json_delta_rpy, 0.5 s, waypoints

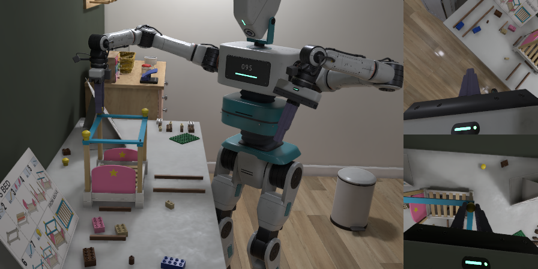R 525 -426 273, 1 0 -100, -80 -60 -1, 26. L 476 337 344, 32 -14 -94, 6 -98 17, 0. Base. Camera 1603 900 772, -75 -57 -33, -62 78 6

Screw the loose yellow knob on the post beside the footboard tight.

{"right": {"position": {"x": -0.6, "y": -0.3, "z": -2.1}, "rotation": {"roll": -0.4, "pitch": 0.4, "yaw": -60.6}, "grip": 0.00}, "left": {"position": {"x": 0.2, "y": -0.3, "z": -0.1}}}
